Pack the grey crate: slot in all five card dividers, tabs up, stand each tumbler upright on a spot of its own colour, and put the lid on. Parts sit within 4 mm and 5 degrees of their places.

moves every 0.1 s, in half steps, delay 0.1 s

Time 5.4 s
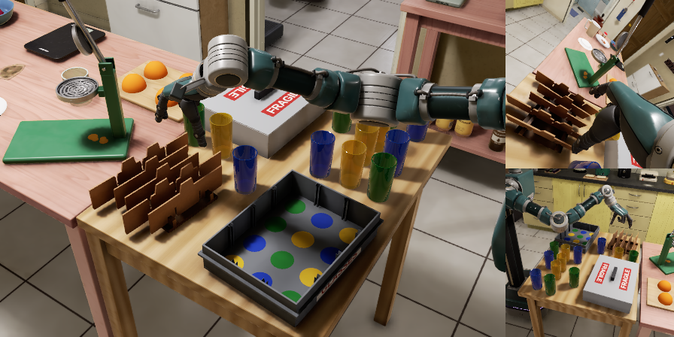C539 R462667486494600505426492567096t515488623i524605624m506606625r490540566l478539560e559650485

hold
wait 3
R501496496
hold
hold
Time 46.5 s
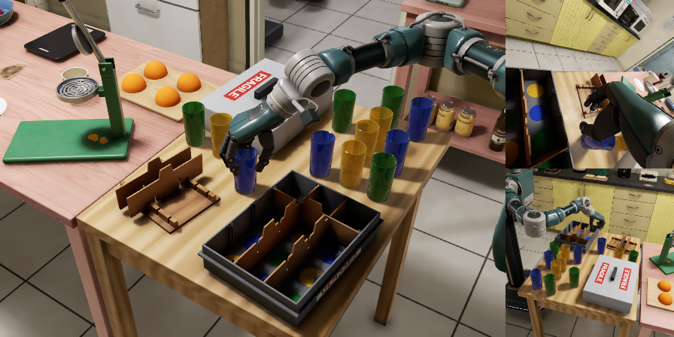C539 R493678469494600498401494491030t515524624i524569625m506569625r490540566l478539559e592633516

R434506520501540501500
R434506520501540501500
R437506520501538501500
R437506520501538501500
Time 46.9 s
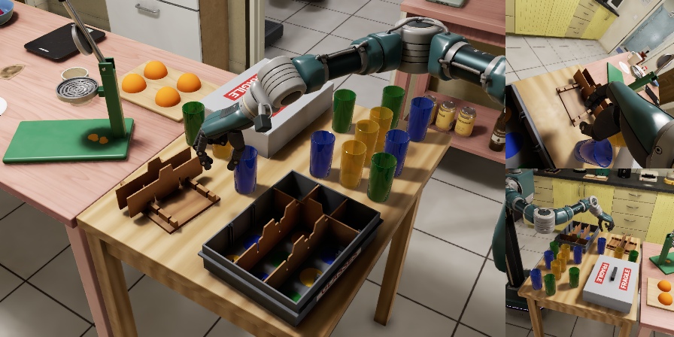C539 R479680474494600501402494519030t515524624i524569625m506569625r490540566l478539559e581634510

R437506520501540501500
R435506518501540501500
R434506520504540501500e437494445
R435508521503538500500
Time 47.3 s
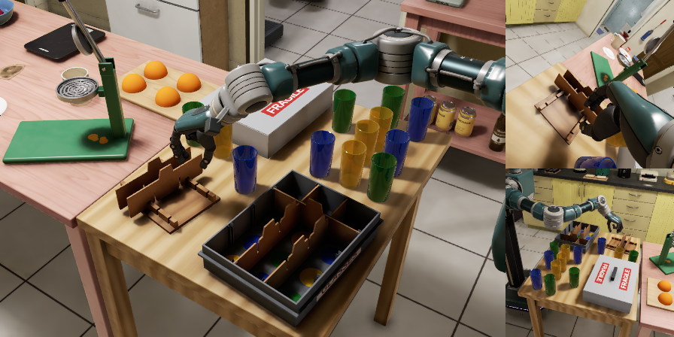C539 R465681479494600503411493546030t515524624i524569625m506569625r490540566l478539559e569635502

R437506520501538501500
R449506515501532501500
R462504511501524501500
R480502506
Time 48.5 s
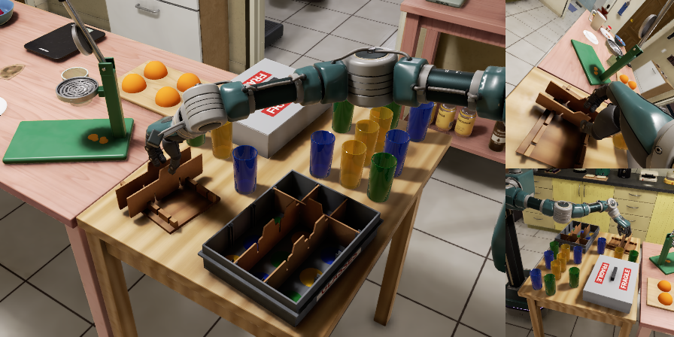C539 R452689484494600506428492569022t515528624i524564626m506565625r490540566l478539559e554637484

Rt500503500i500494500m500495500
Rt500503500i500494500m500495500
Rt500504500i500494500m500495500
Rt500504500i500494500m500495500
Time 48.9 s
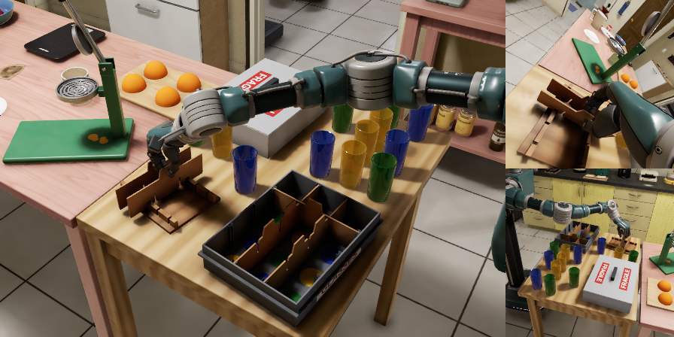C539 R451691484494600506428492569012t515531624i524557626m506559625r490540566l478539559e554638484

Rt500504500i500494500m500495500
Rt500504500m500495500
Rt500504500m500496500
Rt500504500
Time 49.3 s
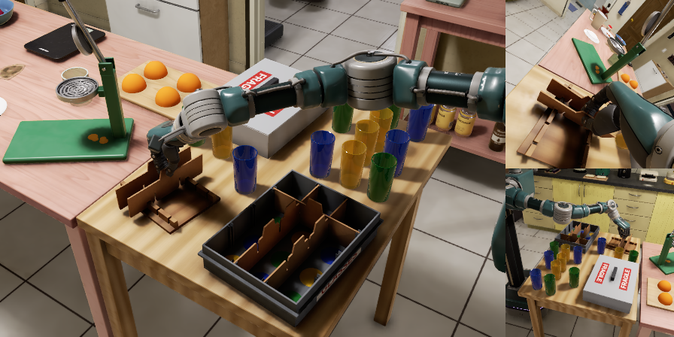C539 R451691484494600506428492569002t515536624i524552626m506553626r490540566l478539559e554638484

Rt500504499i499494498m500497499
Rt501516494i497488496m500492495r500501498l501501498
Rt503527488i495483493m499487492r500500497
Rt504531485i494483492m499486491l501501497
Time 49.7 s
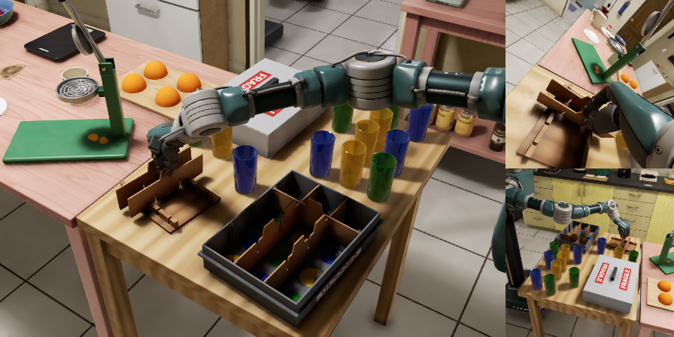C539 R451691484494600506428492569000t515537624i524550626m506550625r490540565l479539559e554638484

Rt504532484r500500497
Rl501498497
Rt504531485i494483492
Rm500486492
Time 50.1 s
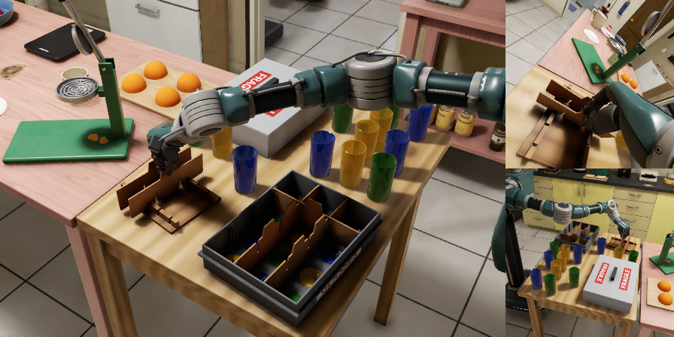C539 R451691484494600506428492569000t515538624i525549625m505550624r491540562l479539555e554638484

hold
hold
Ri494482491
hold
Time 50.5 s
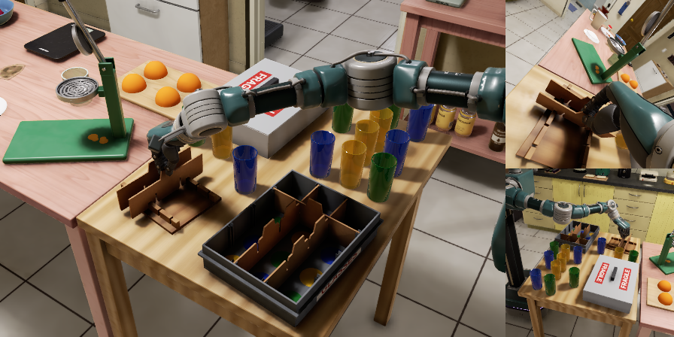C539 R451691484494600506428492569000t515538624i524549625m506550625r491540561l480538555e554638484

hold
hold
hold
R503476497
R503452497
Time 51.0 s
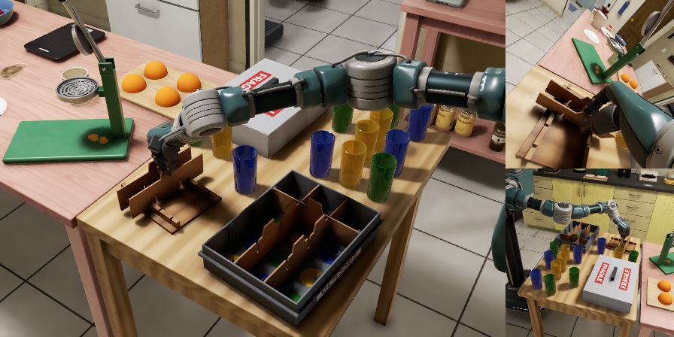C539 R451691484494600506428492569000t515538624i523549625m506550625r491540561l480538555e554638484

R508430494501496499500e504462513
R518426487501488499500
R534430480501478499500
R548442471501468499500
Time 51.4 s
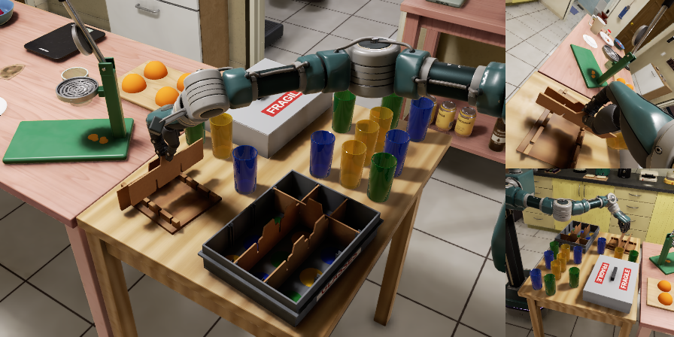C539 R453678483494600506425492566000t515538624i523549625m506550625r491540561l480538555e555632487

R554456466501462499500
R554466464501462499500
R554476464501462499500e545492543
R554480464501460499500e545492540
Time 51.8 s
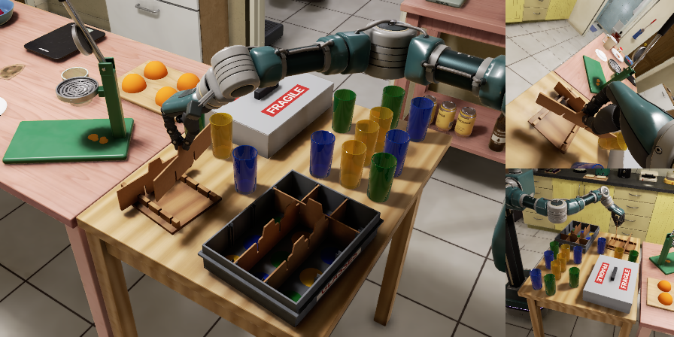C539 R463669477494600506411492546000t515538624i523549625m506550625r491540561l480538555e564629498

R556484465501460499500e545496537
R556488465501460499500e543502533
R554490464501462499500e537500528
R554492464501462499500e540502527
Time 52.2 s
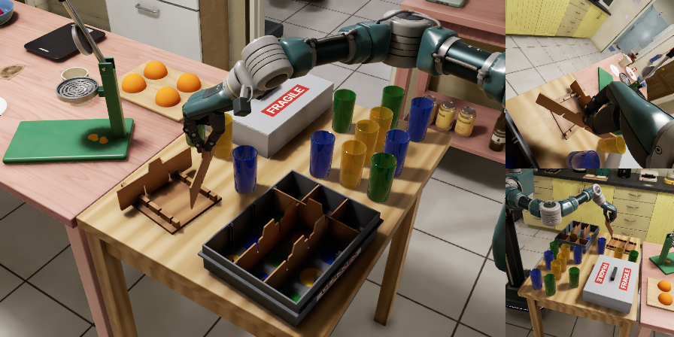C539 R475665470492600505402492518000t515538624i523549625m506550625r491540561l480538555e573628506

R556492465501462499500e536500523
R556494465501460499500e539502523
R556496465501460499500e534502519
R554498464500460500500e537504519
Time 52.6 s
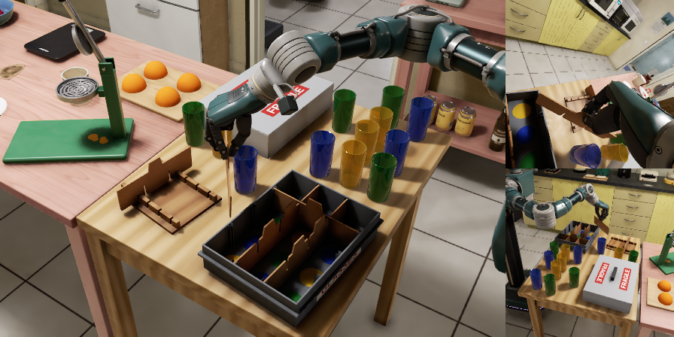C539 R486664463492600505401492490000t515538624i523549625m506550625r491540561l480538555e581627511

R553498465500462500500
R554498466501462499500
R556502465501462499500
R554502464500460500500
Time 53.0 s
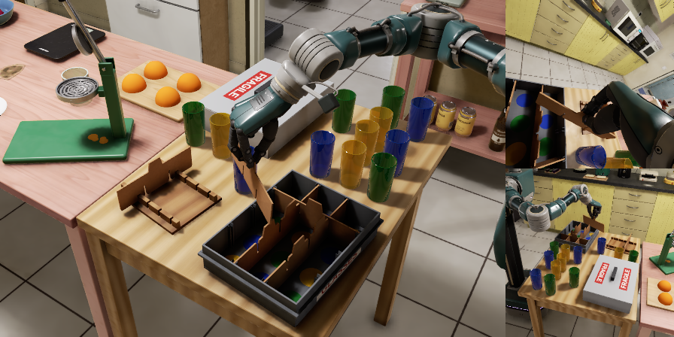C539 R498664456491600503407492463000t515538624i523549625m506550625r491540561l480538555e588628515

R554504464500460500500
R556508465501462499500
R554516466503462500500
R550520468501464501500
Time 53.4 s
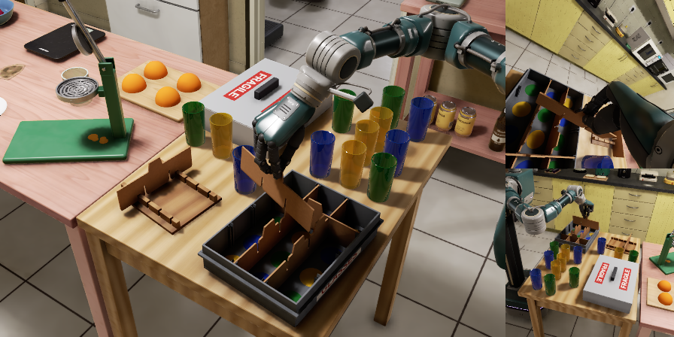C539 R509665449490600501422493438000t515538624i523549625m506550625r491540561l480538555e593630517

R539528474500472500500
R525532483500482500500
R513524490
hold
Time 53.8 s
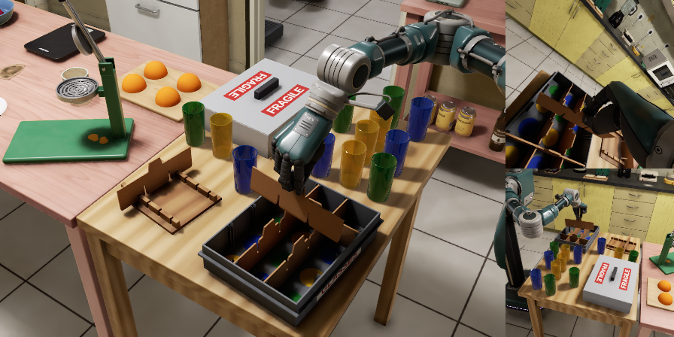C539 R517670444490599499436493423000t515538624i523549625m506550625r491540561l480538555e596633517

hold
hold
R497504494503502494500
R493508490503502491500
R493512490503502494500
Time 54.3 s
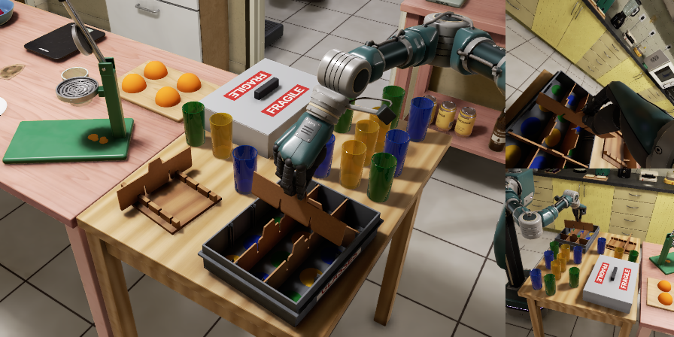C539 R518672443491600500436494423000t515538624i523549625m506550625r491540561l480538555e596634517

R499516496
R501518499
R503518497
R503516494
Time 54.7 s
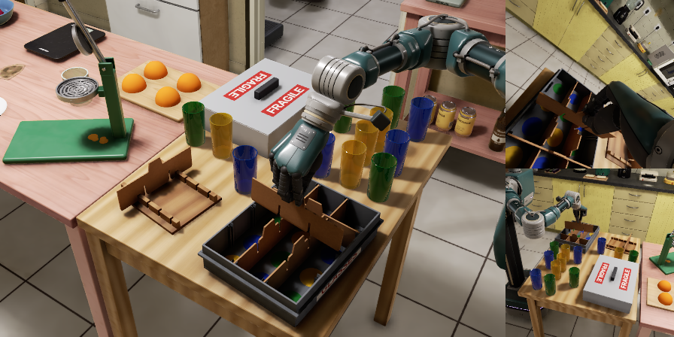C539 R517675442493600501436496424000t515538624i523549625m506550625r491540561l480538555e594635516

R504512493
R504508496500500497500
R500508500497500494500
R496512501494500494500
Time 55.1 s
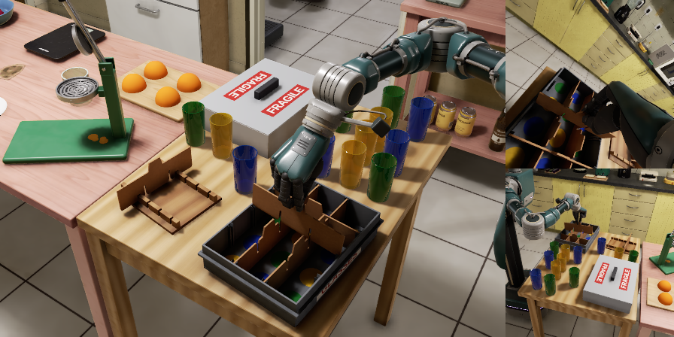C539 R517678442494600501436497424000t515538624i523549625m506550625r491540561l480538555e594636516

R493512502494500494500
R497508500496500496500
R499502499
hold
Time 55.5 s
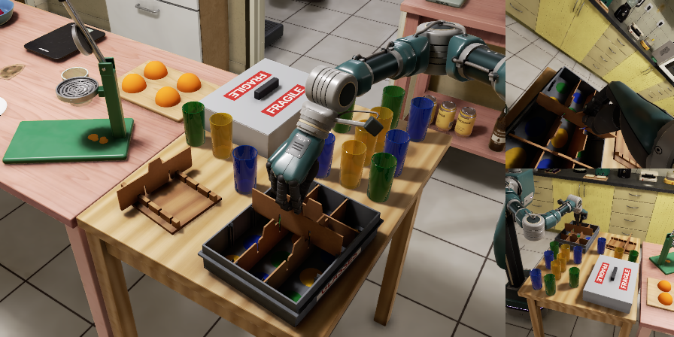C539 R517680443498600497435496424000t515538624i523549625m506550625r491540561l480538555e594638516

hold
R500508497501500499500
R499518499500500497500
R499528499
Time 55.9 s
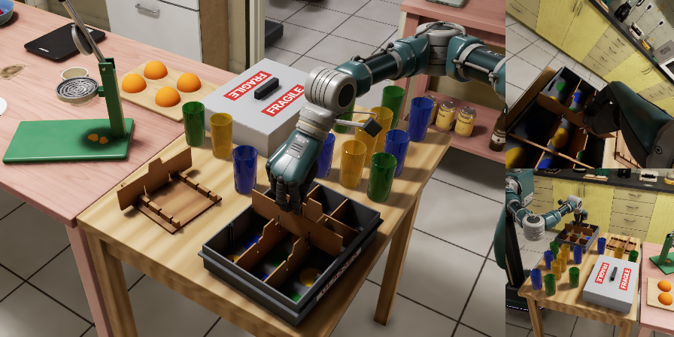C539 R517681443499600497435497424000t515538624i523549625m506550625r491540561l480538555e594638515

R500534497
R501536499
R501534499
R500528497
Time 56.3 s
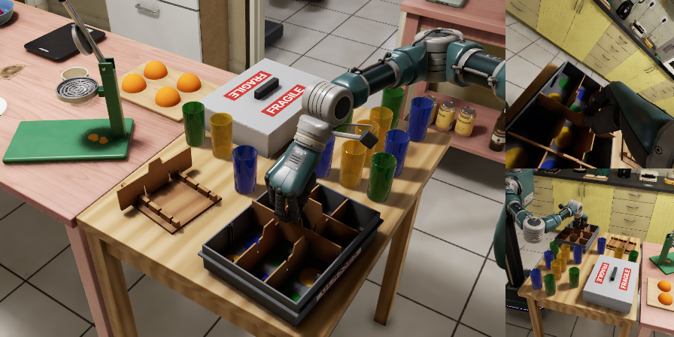C539 R516688443500600496435497424000t515538624i523549625m506550625r491540561l480538555e594642515

R501520496
hold
R501502499
hold
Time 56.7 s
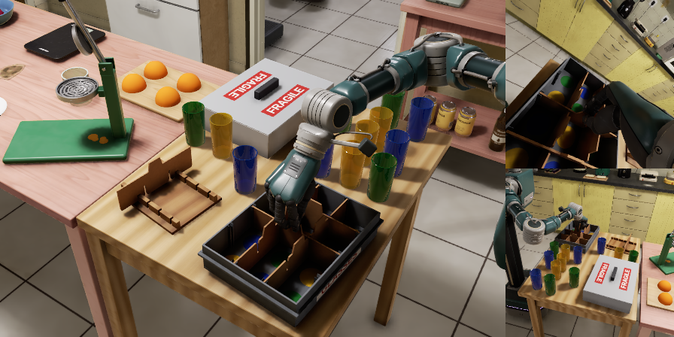C539 R516692443499600496435497424000t515538624i523549625m506550625r491540561l480538555e595644514

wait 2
Rt503524490i497486494m499489494l499500500
R500498497t501508497i499495498m500496498l499500500
Rt500499500i501500500m500501500l501500500
Rt500499500i501502500m500501500l501500500
Rt500499500i500502500m500502500
Rt500498500i500502500m500502500
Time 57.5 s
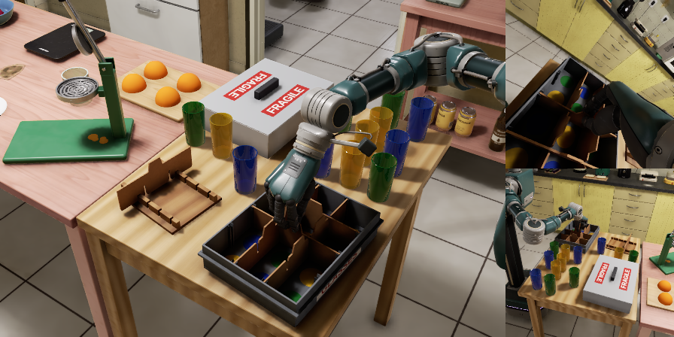C539 R516692443500600496435497424001t515535624i523551626m506552625r491540561l479538555e594644514

Rt500495500i500507500m500508500r500500501l500500501
R501496499t500490500i500514501m500513500r500500502l500501503
R501474499t500488500i500516500m500515500
R499450499500502500500t500493500r500500502l500500502e497474506
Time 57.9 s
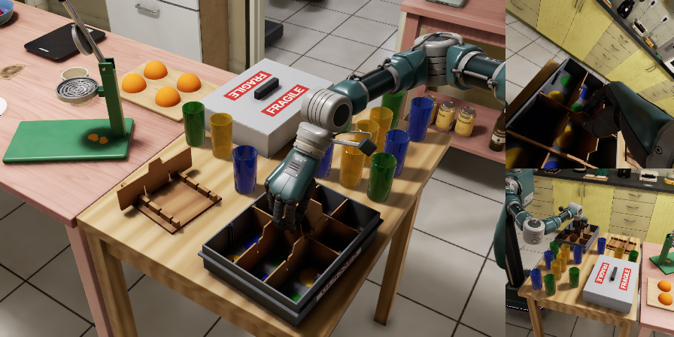C539 R516691443500600496435497424017t514529624i523561626m506561625r491540563l479538556e595644514

R487442504500508500500r500500502l500500501e490464504
R472448515500518500500l500500501e493472504
R457460528500528500500r499500502e487478499
R446472534501536501500l500501501
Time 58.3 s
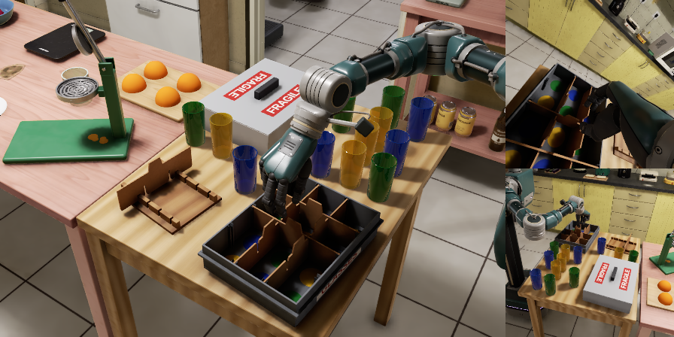C539 R512680445499600496429497430030t515524624i523569626m506569625r491540565l479538558e593638515

R440484537501540501500
R440492537500540503500l500501501
R440496537500540503500
R440498537501540501500
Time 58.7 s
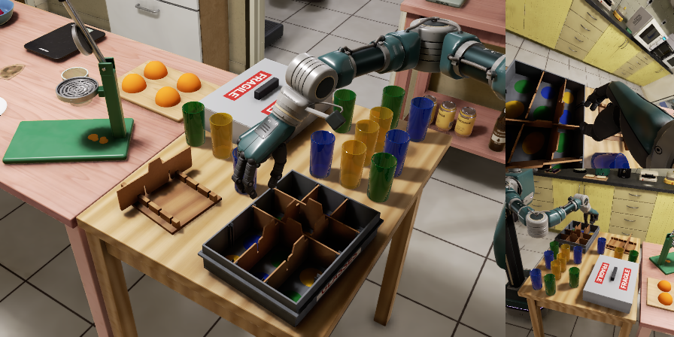C539 R500677454497600497412496453030t515524624i523569626m506569625r490540566l478539559e589635514

R439500538501540501500
R439504538501540501500
R440506537500540503500
R441506538500540503500e466498481
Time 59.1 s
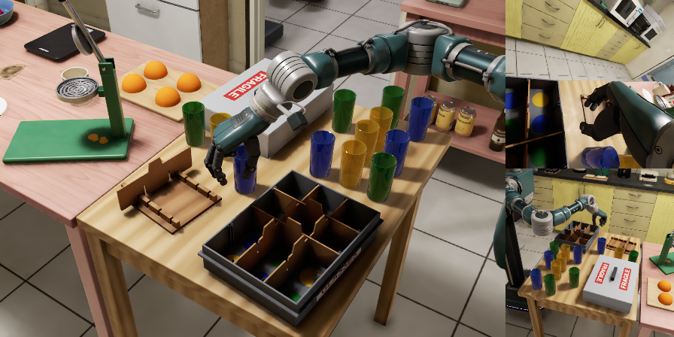C539 R487677462496600498402496480030t514524624i523569626m506569625r490540566l478539559e584636511

R441506538501540501500
R440506537503540503500
R438508535503540503500
R440508537501540501500
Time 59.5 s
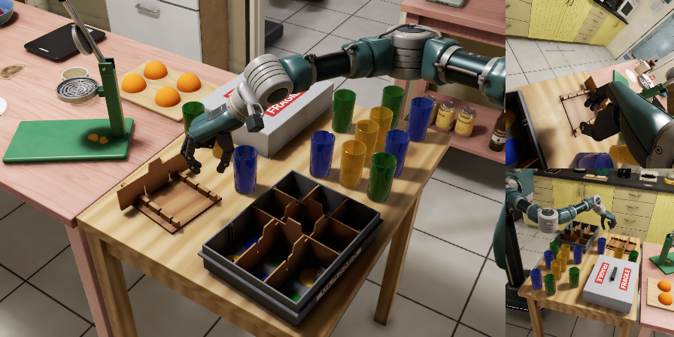C539 R474679471495600500401495509030t514524624i523569626m506569625r490540566l478539559e576635507

R440508537501540501500
R440508537501540501500e450496457
R440508537501538501500e448492453
R440508537503540503500
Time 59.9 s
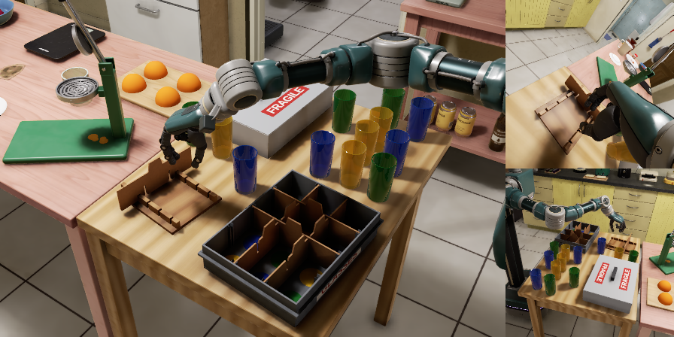C539 R461681479495600502407494537030t514524624i523569626m506569625r490540566l478539559e566636499

R440508537503540503500
R441508535503538500500
R450508529503532500500
R464506521501524501500
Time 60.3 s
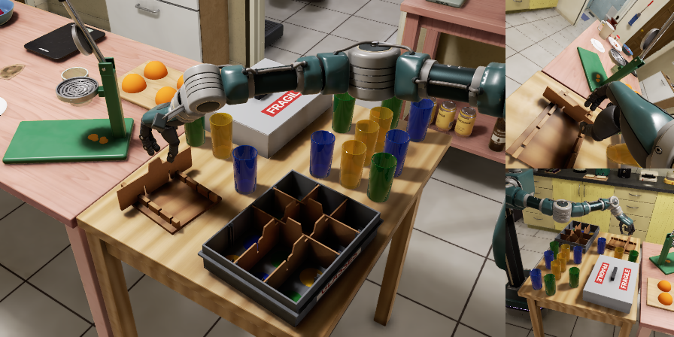C539 R448683488495600504421494561030t515524624i523569626m506569625r490540566l478539559e555634486

R482502510501514501500
hold
hold
hold
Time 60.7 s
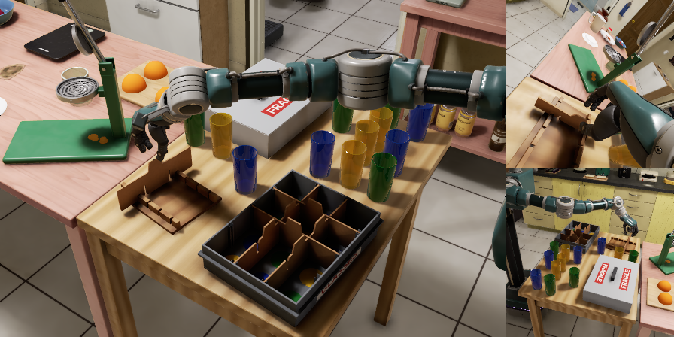C539 R445683490495600505427493568030t515524624i523569626m506569625r490540566l478539559e549634477

R503500497
R503502497t500503500i501496499m500498500
R504514499501498501500t500505500i501494499m500496500
R506528497i500494500m500496500
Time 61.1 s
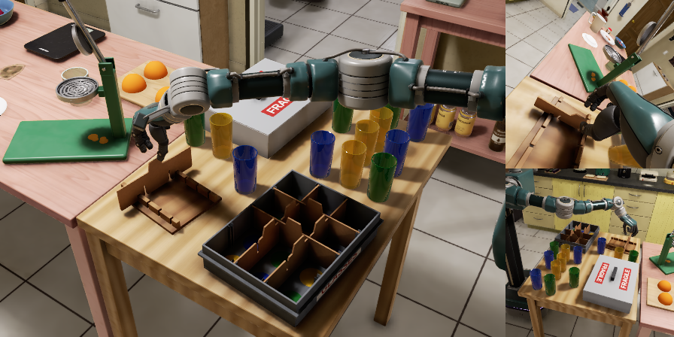C539 R445684490495600506427493568028t515525624i524567625m506568625r490540566l478539559e549634477

R504534499501500501500t500504500i500496500m500496500
R501530496t500504500i500496500m500496500
R501518496t500504500i500495500m500496500
Rt500504500m500496500
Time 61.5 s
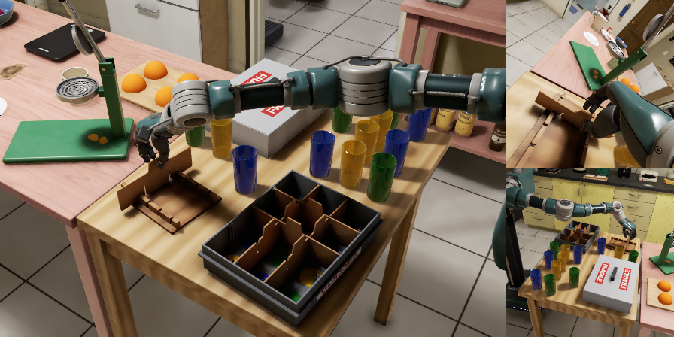C539 R445691490494600506427491567017t515530624i524562625m506563625r490540566l478539559e550637477

Rt500504500i500495500m500495500
Rt500504500i500495500
Rt500504500i500495500m500495500
Rt500504500i500495500m500495500
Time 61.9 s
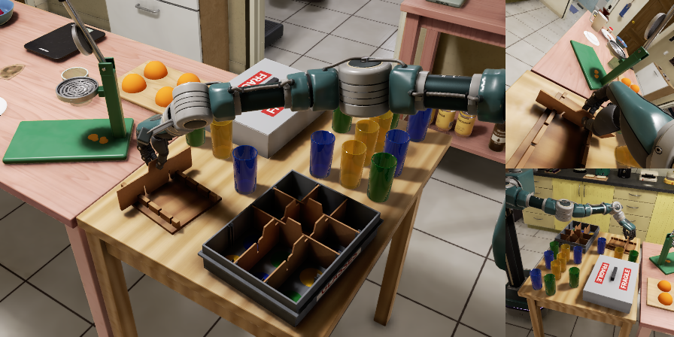C539 R445691490494600506427491567007t515535624i524556626m506558625r490540566l478539559e550638477

Rt500504500i500495500m500495500
Rt500505500m500495500
Rt501506498i499496498m500498499
Rt502518493i497491496m500494496r500500497l501500498
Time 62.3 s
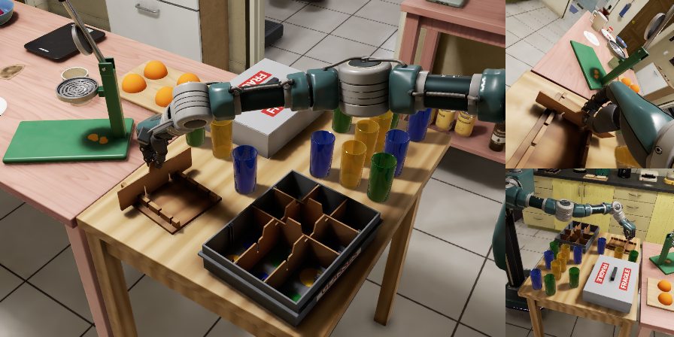C539 R445691490494600506427491567000t515537625i524552626m506553626r490540566l478539559e550638477

Rt504529486i496486493m499489492
Rt504530484i496485492m499487492l501500497
Rt504529485i496484492r500500498l501499496
Rl501499497
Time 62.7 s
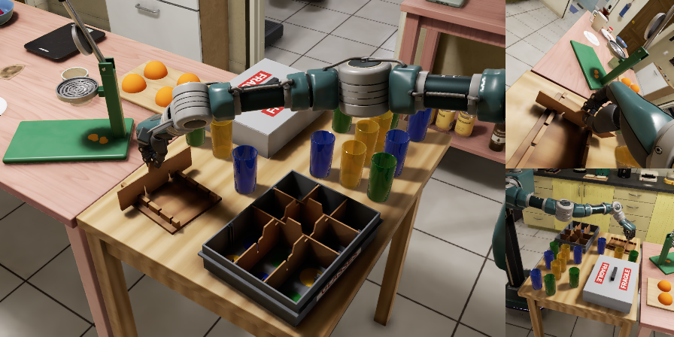C539 R445691490494600506427491567000t516540624i526551625m506552624r490540563l479539557e550638477

hold
hold
hold
hold
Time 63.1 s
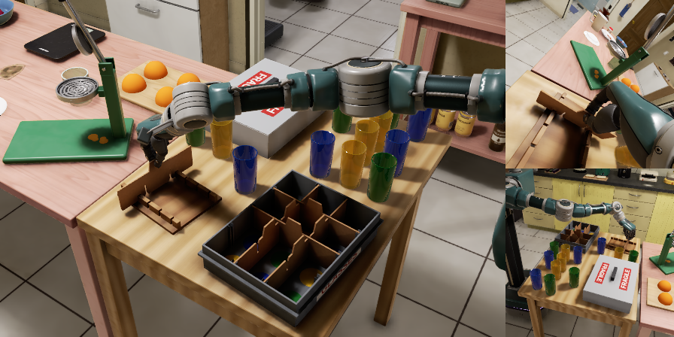C539 R445691490494600506427491567000t514540623i517552625m506552624r490540562l479538555e550638477

hold
hold
hold
hold
R503476497
